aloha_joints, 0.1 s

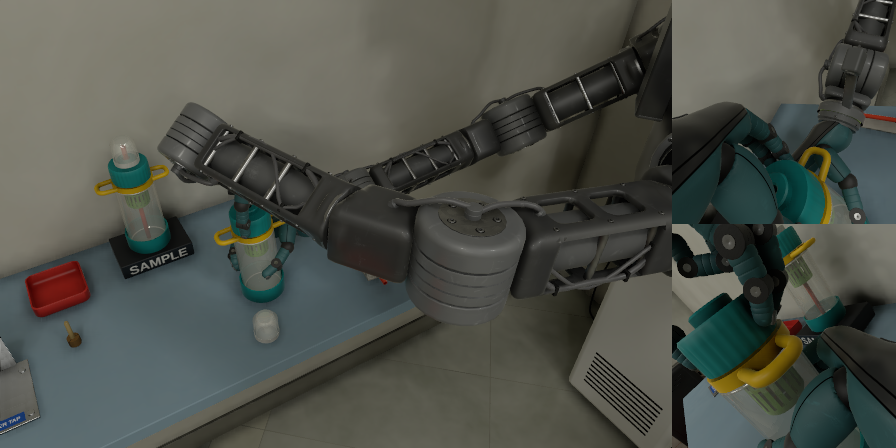R joints 55 -13 -67 50 13 -17 110, 629 313 70, 6 93 -35, 100 -7 0, 46, tips 16 13 124, 20 73 125, 5 76 125, -12 80 121. L joints 98 48 -99 66 130 -73 -66, 627 289 164, -2 -1 -100, -22 98 -1, 55, tips 14 -5 124, 24 -74 125, 7 -76 125, -10 -43 56. Torso joints 255. Base. Camera 231 874 727, 31 -70 -65, -92 -40 0
[1.712, 0.843, -1.729, 1.148, 2.277, -1.273, -1.144, 0.57, 0.014, -0.005, 0.124, 0.024, -0.074, 0.125, 0.007, -0.076, 0.125, -0.010, -0.043, 0.056, 0.953, -0.229, -1.175, 0.865, 0.234, -0.295, 1.916, 0.48, 0.016, 0.013, 0.124, 0.020, 0.073, 0.125, 0.005, 0.076, 0.125, -0.012, 0.080, 0.121, 0.255, 0.000, 0.000, 0.000]

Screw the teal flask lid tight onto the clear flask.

[1.692, 0.793, -1.709, 1.059, 2.293, -1.373, -1.271, 0.41, 0.014, -0.037, 0.120, 0.022, -0.058, 0.122, 0.006, -0.060, 0.121, -0.010, -0.043, 0.056, 0.949, -0.224, -1.173, 0.875, 0.228, -0.298, 1.916, 0.33, 0.016, 0.041, 0.119, 0.020, 0.056, 0.121, 0.005, 0.067, 0.123, -0.012, 0.075, 0.120, 0.255, 0.000, 0.000, 0.000]
